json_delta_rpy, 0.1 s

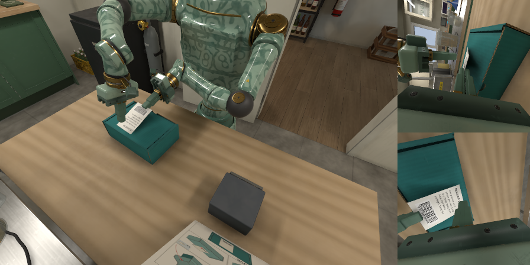R 626 -16 129, 24 -2 -97, 97 0 24, 0. L 523 -10 115, 97 -1 -26, -26 0 -97, 0. Base. Camera 836 442 550, -55 -38 -74, -58 81 2

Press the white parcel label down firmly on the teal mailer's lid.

{"right": {"position": {"x": -0.4, "y": 0.2, "z": -8.8}}, "left": {"position": {"x": -0.7, "y": 0.0, "z": -3.8}}}
